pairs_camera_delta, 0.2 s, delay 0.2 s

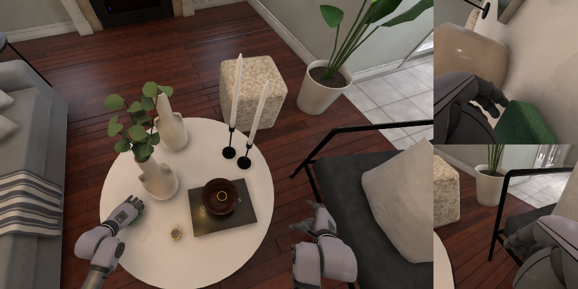R 300 250 668, -26 23 94, 75 -56 35, 96, tips 15 -12 123, 26 105 124, 5 106 125, -16 106 122, -40 102 103. L -368 293 811, -33 16 93, -71 61 -36, 81, tips 15 -1 124, 25 -99 125, 5 -93 126, -15 -94 122, -38 -92 108. Base. Camera 877, 0 -51 -86

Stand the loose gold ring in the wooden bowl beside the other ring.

R: position x=+0 y=+0 z=+0 | L: position x=-14 y=+5 z=-73 rotation rx=-0.1 ry=-0.1 rz=+0.1 grip=-3 thumb thumb_x=+0 thumb_y=+0 thumb_z=+0 index index_x=+0 index_y=+6 index_z=+1 middle middle_x=+0 middle_y=+0 middle_z=+0 ring ring_x=+0 ring_y=+0 ring_z=+0 little little_x=+0 little_y=+0 little_z=+0 | base forward=+0 left=+0 turn_left=+0.0
